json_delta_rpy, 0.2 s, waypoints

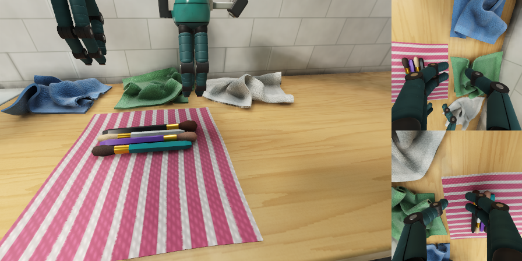R 496 -68 953, 0 0 -100, -100 7 0, 32, tips 0 -25 146, 12 24 147, -12 24 147. L 557 97 1004, 14 0 -99, 99 -6 14, 30, tips 0 24 146, 12 -23 147, -12 -23 147. Base. Head -11 35. Camera 195 -17 1059, 80 -16 -57, -19 -98 0

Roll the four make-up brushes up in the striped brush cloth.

{"right": {"position": {"x": 14.8, "y": -2.9, "z": 0.0}, "rotation": {"roll": 0.0, "pitch": -0.1, "yaw": 0.0}, "thumb": {"thumb_x": 0.0, "thumb_y": 0.0, "thumb_z": -0.7}, "index": {"index_x": 0.0, "index_y": -0.3, "index_z": -0.7}, "middle": {"middle_x": 0.0, "middle_y": 0.1, "middle_z": -0.1}}, "left": {"position": {"x": -0.1, "y": 0.6, "z": 0.3}, "thumb": {"thumb_x": 0.0, "thumb_y": 0.1, "thumb_z": 0.0}, "index": {"index_x": 0.0, "index_y": -0.1, "index_z": -0.1}, "middle": {"middle_x": 0.0, "middle_y": -0.1, "middle_z": -0.1}}, "base": {"forward": -13.2, "left": 2.6, "turn_left": 0.0}}
